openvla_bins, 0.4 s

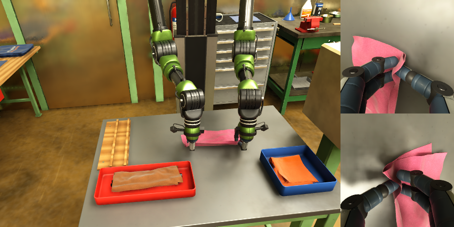R 91 125 1071, 5 52 85, 1 -86 52, 0, tips 0 -6 142, 12 8 145, -12 8 144. L 293 122 1063, 2 51 86, 5 86 -52, 0, tips 0 5 141, 12 -7 144, -12 -6 144. Base. Camera 1560, -4 -84 -54

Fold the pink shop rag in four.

128 130 124 105 128 129 34 128 105 137 128 147 134 128 146 135 128 130 124 106 129 128 33 128 150 137 128 110 134 128 109 135 128 128 128
